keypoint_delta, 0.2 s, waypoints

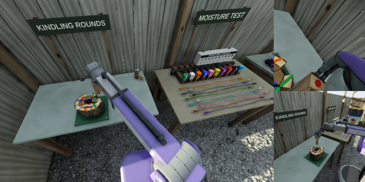R -326 610 593, 1 100 0, -58 1 82, 29, tips 15 25 122, 23 69 123, 6 69 123, -8 29 64, -17 31 57. Base. Head -12 50. Camera 874, 0 77 64, 100 0 0

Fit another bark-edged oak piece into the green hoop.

R455500507485501510513500493t505536484i498477494m499482493r500500499l500500501
